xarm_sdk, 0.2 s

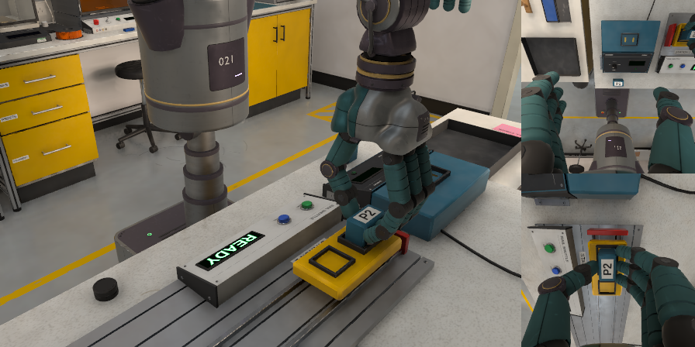R 891 -332 111, 1 0 -100, 100 2 1, 35, tips 0 -34 231, 37 29 234, 0 29 234, -37 28 234. L 751 55 396, 0 0 -100, 0 -100 0, 202, tips 0 120 232, 37 -117 234, 0 -117 234, -37 -117 234. Camera 1235 -946 558, -62 63 -47, 72 70 -1
right.set_servo_cartesian([891.5, -332.4, 111.0, 179.6, 0.3, 91.0])
right.set_gripper_position(146)
right.move_thumb(0.0, -34.2, 231.1)
right.move_index(36.8, 28.6, 234.4)
right.move_middle(0.0, 28.8, 234.4)
right.move_ring(-36.8, 28.4, 234.4)
left.set_servo_cartesian([750.9, 55.1, 396.3, -179.9, 0.1, 0.0])
left.set_gripper_position(850)
left.move_thumb(0.0, 119.6, 231.8)
left.move_index(36.8, -116.9, 234.5)
left.move_middle(0.0, -116.9, 234.5)
left.move_ring(-36.8, -116.9, 234.5)

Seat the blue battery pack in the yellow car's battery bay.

right.set_servo_cartesian([891.0, -332.4, 105.7, 179.5, 0.3, 91.0])
right.set_gripper_position(84)
right.move_thumb(0.0, -20.0, 226.7)
right.move_index(36.9, 20.8, 232.2)
right.move_middle(0.0, 21.7, 231.8)
right.move_ring(-36.9, 20.6, 232.2)
left.set_servo_cartesian([750.8, 55.0, 396.4, -180.0, 0.1, 0.0])
